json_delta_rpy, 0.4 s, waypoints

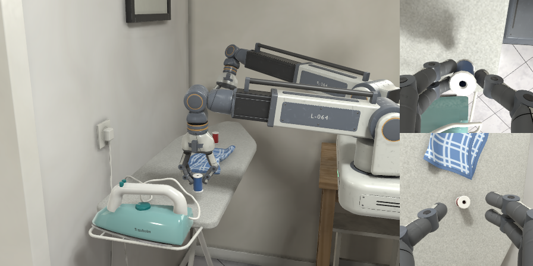R 631 -432 1044, 13 45 -88, 95 19 24, 45, tips 0 -32 146, 12 31 147, -12 30 147. L 540 217 973, 0 -10 -99, -100 -1 0, 21, tips 0 18 145, 12 -19 147, -12 -21 147. Camera 209 1355 1451, 27 -92 -28, -96 -28 0

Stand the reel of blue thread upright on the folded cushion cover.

{"right": {"position": {"x": 0.2, "y": -0.2, "z": -0.2}, "thumb": {"thumb_x": 0.0, "thumb_y": -0.1, "thumb_z": 0.0}, "index": {"index_x": 0.0, "index_y": 0.1, "index_z": -0.1}, "middle": {"middle_x": 0.0, "middle_y": 0.1, "middle_z": -0.1}}, "left": {"position": {"x": 33.5, "y": -162.1, "z": 7.9}, "rotation": {"roll": 0.0, "pitch": 0.1, "yaw": 0.0}, "grip": 0.05, "thumb": {"thumb_x": 0.0, "thumb_y": -9.0, "thumb_z": -3.1}, "index": {"index_x": 0.0, "index_y": 7.0, "index_z": -2.0}, "middle": {"middle_x": 0.0, "middle_y": 8.5, "middle_z": -2.9}}}
